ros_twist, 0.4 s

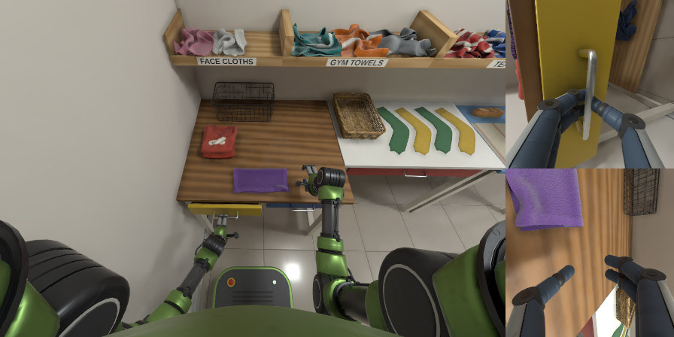R 560 -247 871, 78 9 -62, 63 -1 78, 43, tips 0 -31 146, 12 30 147, -12 30 147. L 421 143 685, 90 -4 -43, -43 1 -90, 0, tips 0 4 143, 12 -3 145, -12 -3 144. Base. Head 0 57. Camera 104 0 1639, 54 0 -84, 0 -100 0

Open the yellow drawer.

right_twist: {linear: {x: 0.000, y: 0.000, z: 0.000}, angular: {x: 0.00, y: 0.00, z: 0.00}}
right_gripper: {position: 0.044}
right_thumb: {thumb_x: 0.000, thumb_y: 0.000, thumb_z: 0.000}
right_index: {index_x: 0.000, index_y: 0.000, index_z: 0.000}
right_middle: {middle_x: 0.000, middle_y: 0.000, middle_z: 0.000}
left_twist: {linear: {x: -0.080, y: 0.001, z: -0.002}, angular: {x: -0.06, y: 0.18, z: -0.10}}
left_gripper: {position: 0.000}
left_thumb: {thumb_x: 0.000, thumb_y: 0.000, thumb_z: 0.000}
left_index: {index_x: 0.000, index_y: 0.000, index_z: 0.000}
left_middle: {middle_x: 0.000, middle_y: 0.000, middle_z: 0.000}
cmd_vel: {linear: {x: 0.000, y: 0.000}, angular: {z: 0.000}}
head: {pan: 0.00, tilt: 0.00}
